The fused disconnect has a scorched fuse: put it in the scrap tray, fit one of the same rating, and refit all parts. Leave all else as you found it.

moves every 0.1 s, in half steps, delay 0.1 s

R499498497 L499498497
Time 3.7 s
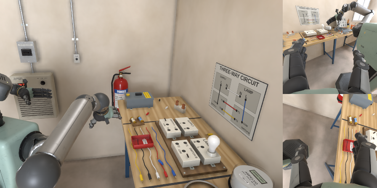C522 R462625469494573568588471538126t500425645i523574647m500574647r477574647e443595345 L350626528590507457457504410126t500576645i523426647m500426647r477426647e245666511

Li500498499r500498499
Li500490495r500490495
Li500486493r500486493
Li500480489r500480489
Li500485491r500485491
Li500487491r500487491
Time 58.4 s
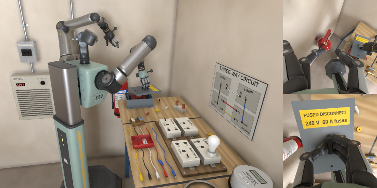C522 R518643639520598501547491412010t500486644i523513647m500514647r477513647e517544571 L451568685541584535565500424027t500524645i523398630m500479646r477398630e349530659

R598496524500454500500e532528488
R598496524500454500500e537538492
R596496523500456500500e533540497
R598496524500456500500e531542502
R598496524500454500500e522536510
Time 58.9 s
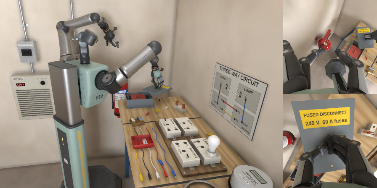C522 R548643648518598510581491442010t500486644i523513647m500514647r477513647e526554568 L451568685541584535565500424027t500524645i523398630m500479646r477398630e349530659

R597496526503454499500e514534520
R595500525503454499500t500522489e511536529
R578522519500456500500
R556548515500458500500
R531570509501470498500
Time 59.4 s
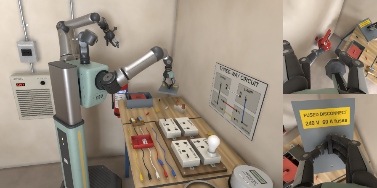C522 R570647653513598516596492475010t500486644i523513647m500513647r477513647e529561573 L451568685541584535565500424027t500524645i523398630m500479646r477398630e349529659

R511578504503484499500
R501582498
R497578497
R496558499
R496534499t500517492i500489496m500490496r500489496
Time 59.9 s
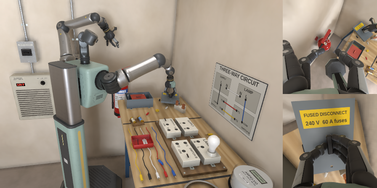C522 R573669654511598518599491485010t500486644i523513647m500513647r477513647e533572575 L451568685541584535565500424027t500524645i523398630m500479646r477398630e349530659

R496516499t500506498i500496499m500497499r500496499
R496508499t500499500i500501500m500501500r500501500
hold
Ri500501500m500501500r500501500
R499502497t500500499i500501500m500501500r500501500
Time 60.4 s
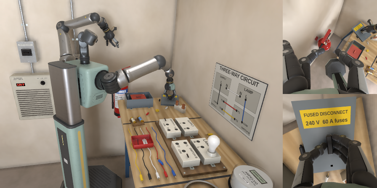C522 R573672655512598518599491485014t500484645i523515647m500515647r477515647e534575576 L451568685541584535565500424027t500524645i523398630m500479646r477398630e349530659

Rt500497500i500503500m500503500r500503500
Rt500493500i500507500m500506500r500507500
Rt500490500i500508499m500507500r500510499
Rt500494500i500506499r500510499
Rr500504500
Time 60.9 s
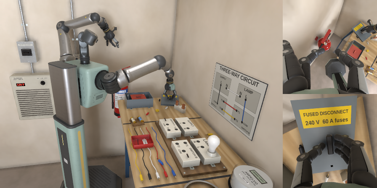C522 R573673654511598518599491485028t500476645i523522647m500522647r477524646e534576576 L451568685541584535565500424027t500524645i523398630m500479646r477398630e349530659

R498492499i500501500r500500501
R498468499r500498500
R494440498500502500500t500502500i500499500m500498500
R485418495497516501500t500501500i500499500m500499500
R474410491497532501500t500504499i500498500m500497499r500497500
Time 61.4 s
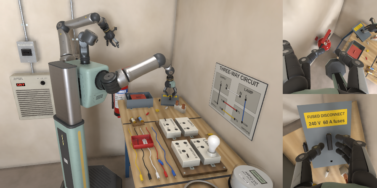C522 R572662654512598517598492481028t500476645i523523646m500522647r477523646e533570575 L451568685541584535565500424027t500524645i523398630m500479646r477398630e349530659

R462416489497540501500t500501500i500499500m500499500r500499500
R448432486497540503500t500502500m500498500
R430456482497542501500t500500501i500499500m500501500r500499500
R413478476497542501500m500501500
R406490473499540502500m500501500
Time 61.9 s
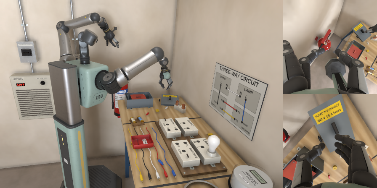C522 R556647650515598510584492446026t500478645i523521646m500521647r477522646e530561571 L451568685541584535565500424027t500524645i523398630m500479646r477398630e349530659

R402494472500542500500
R402498472498542499500e482474502
R401498474498542499500e476468508
R401496474498542499500e470466513
R401496474501542498500e465462515
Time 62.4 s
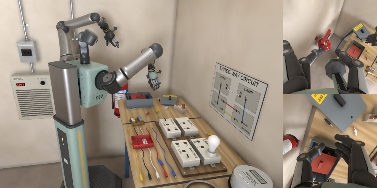C522 R532646643518598504560492420026t500477645i523521646m500521647r477521646e527555569 L451568685541584535565500424027t500524645i523398630m500479646r477398630e349530659

R400498471501542498500e461462520
R400498471501542498500e464472523
R400498471501542498500e457470527
R409498475499540496500e458474528
R442498484499526497500
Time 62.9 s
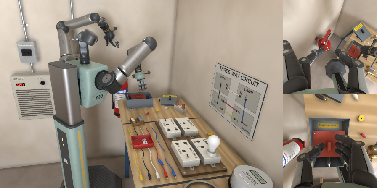C522 R503645635521598496522491403026t500477645i523521646m500521647r477521646e515544575 L451568685541584535565500424027t500524645i523398630m500479646r477398630e349530659

R481498493500510500500
hold
R503500497
R501502496499500502500t500501500i500499500m500499500r500499500
R501518498500498513500
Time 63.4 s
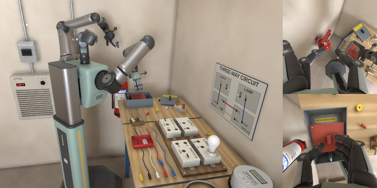C522 R501646634520598494518491402026t500478645i523521646m500521647r477521646e514544576 L451569685541584535565500424027t500524645i523398630m500479646r477398630e349530659

R501536498498498523500
R506544496500500525500m500499500
R506546496500500523500
R503544497499500515500
R499540497t500503500i500499500m500498500r500499500
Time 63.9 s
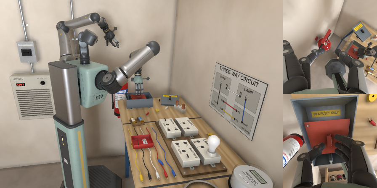C522 R502657634501600493520493402024t500478645i523520646m500520647r477520646e524554574 L451569685541584535565500424027t500524645i523398630m500479646r477398630e349530659

R496526499t500506500i500496500m500495500r500495500
R498512499m500495500
R501504498t500506500i500496500m500495500r500495500
Rt500506500i500496500m500495500r500495500
Ri500496500m500495500r500495500
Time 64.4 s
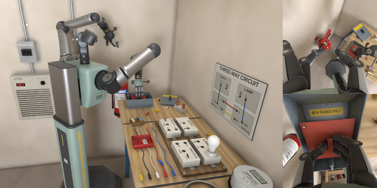C522 R501661634501600493520493402013t500484645i523516646m500515647r477515646e525556576 L450568685541584535565500424027t500524645i523398630m500479646r477398630e349530659

Rt500501499i500496500m500500499r500495500
Ri500498500m500500499r500500499
Rt500514494i500495498m500492497r500495498
Rt500524488i500490495m500486495r500489495
R499500497t500530484i500486494m500484494r500486494
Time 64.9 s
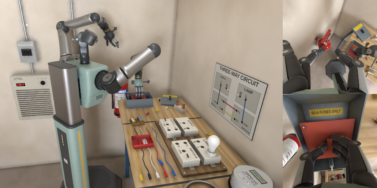C522 R501661634501600493520493402009t500487645i523513646m500513646r477512646e525556576 L451568685541584535565500424027t500524645i523398630m500479646r477398630e349530659

Rt500527485
Rt500526486i500488495r500487495
R499496496t500525486r500488495
R499486496t500524487m500485494
R499470496
R499442497i500489495m500486494e487468483
R503426497502498501500t500523488i500489496r500489496e483460477
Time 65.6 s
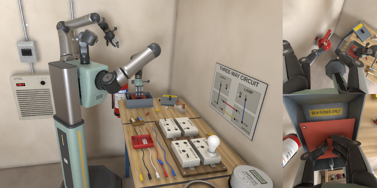C522 R502659634502600493520493402008t500487645i523513646m500513646r477512646e524555575 L451569686541585535565500424027t500524645i523398630m500479646r477398630e349530659

R529426497508490494500
R558434497514480486500
R582448495517476481500
R598458494518476479500
R604462494519476477500
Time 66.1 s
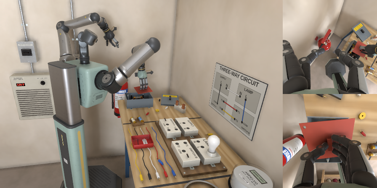C522 R516640634512599505534501406008t500487645i523513646m500513646r477512646e524546559 L451568685541584535565500424027t500524645i523398630m500479646r477398630e349529659

R601462495517476476500e509496439
R601462495515476476500t500522489i500490496e510502442
R601462497516476474500e524522445
R603462496516478474500e528530444
R601464495514478473500e529536449
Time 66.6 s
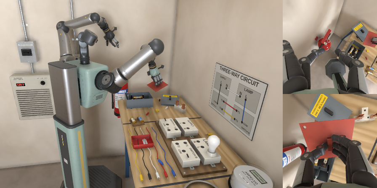C522 R545630634530592525554505416008t500487645i523513646m500513646r477512646e529549542 L451568685541584535565500424027t500524645i523398630m500479646r477398630e349530659

R601464497512478470500e528540450
R594466497512480472500e527542454
R556478496506488483500e517528474
R516490497503496492500
hold
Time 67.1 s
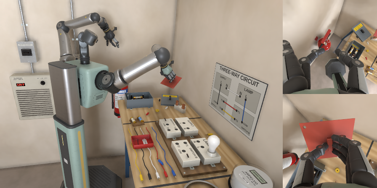C522 R567623634543582539567500426008t500487645i523513646m500513646r477512646e534557532 L451568685541584535565500424027t500524645i523398630m500479646r477398630e349530659

R493498502
hold
hold
hold
hold
R496498501
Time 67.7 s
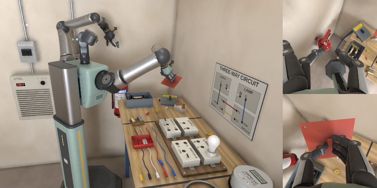C522 R567623634543581539567500426008t500487645i523513646m500513646r477512646e534557533 L451568685541584535565500424027t500524645i523398630m500479646r477398630e349530659

hold
hold
hold
B498498498
B493491490
B484482479
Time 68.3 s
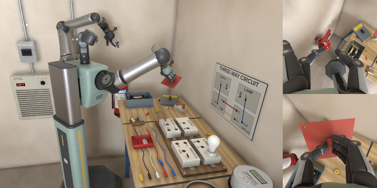C522 R567623633544581538567500425008t500487645i523513646m500513646r477512646e534557530 L451569685541585534565500424027t500524645i523398630m500479646r477398630e350530658

B476473469
Rt500521490 B469465461
B463459454
B459455449
R498498499 B457454446
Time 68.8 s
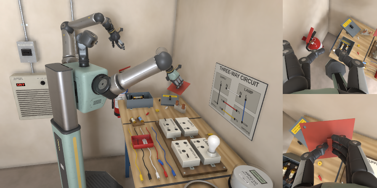C522 R577623592548581533557500418008t500487645i523513646m500513646r477512646e532557495 L468568657545584529555500416027t500524645i523398630m500479646r477398630e364529644

B457453444
B457454445
B460457449
B465462456
B472468463
